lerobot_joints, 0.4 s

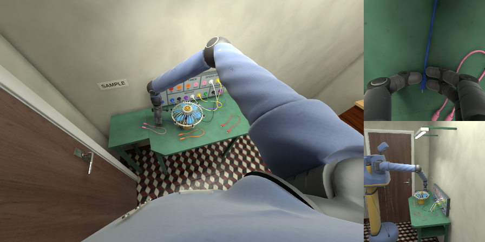R joints 89 9 -127 79 -51 5 -4, 804 30 3, 1 4 -100, -97 23 0, 7, tips 0 -17 159, 15 12 160, -15 14 160. Torso joints 865. Base. Head -12 53. Camera 131 -19 852, 59 -13 -80, -22 -98 0
{"j1.pos": 88.7, "j2.pos": 8.5, "j3.pos": -127.0, "j4.pos": 79.4, "j5.pos": -50.6, "j6.pos": 4.8, "j7.pos": -3.6, "grip.pos": 5, "thumb_x.pos": 0.0, "thumb_y.pos": -16.6, "thumb_z.pos": 158.8, "index_x.pos": 15.2, "index_y.pos": 11.6, "index_z.pos": 160.0, "middle_x.pos": -15.2, "middle_y.pos": 14.5, "middle_z.pos": 160.5, "t1.pos": 864.8, "forward.pos": 0.0, "left.pos": 0.0, "turn_left.pos": 0.0, "pan.pos": -12.5, "tilt.pos": 52.6}

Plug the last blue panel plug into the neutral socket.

{"j1.pos": 88.7, "j2.pos": 8.5, "j3.pos": -127.0, "j4.pos": 79.4, "j5.pos": -50.5, "j6.pos": 4.8, "j7.pos": -3.6, "grip.pos": 3, "thumb_x.pos": 0.0, "thumb_y.pos": -17.9, "thumb_z.pos": 158.7, "index_x.pos": 15.2, "index_y.pos": 3.8, "index_z.pos": 160.0, "middle_x.pos": -15.2, "middle_y.pos": 15.3, "middle_z.pos": 160.4, "t1.pos": 864.8, "forward.pos": 0.0, "left.pos": 0.0, "turn_left.pos": 0.0, "pan.pos": -12.5, "tilt.pos": 52.6}
